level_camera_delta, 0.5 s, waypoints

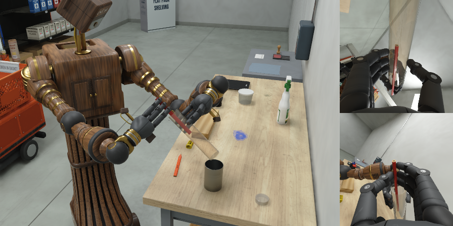R -31 505 1058, 62 -41 67, 36 -61 -70, 4, tips 0 -14 144, 23 8 146, 0 7 147, -23 7 147. L 54 571 1048, -60 36 -71, 41 -62 -66, 39, tips 0 33 145, 23 -24 146, 0 -24 147, -23 -24 147. Camera 883, 0 45 89, 100 1 0

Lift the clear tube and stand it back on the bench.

R488499494500500500531t500482500i500519500m500519500r500520500 L502500501500500500485t500491498i500505499m500506499r500506499
